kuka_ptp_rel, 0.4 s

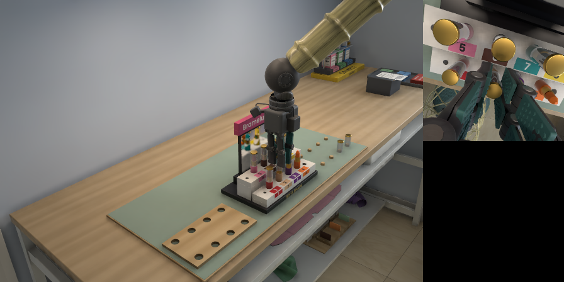R joints 149 21 27 118 -42 -49 45, 635 -137 979, 0 1 -100, 0 -100 -1, 15. Torso joints 555. Base. Camera 82 685 1519, 63 -64 -44, -73 -68 -5

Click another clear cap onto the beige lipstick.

PTP_REL {A1 -0.19, A2 -0.52, A3 -0.01, A4 0.47, A5 -0.02, A6 0.80, A7 0.50}
GRIP(0.4)
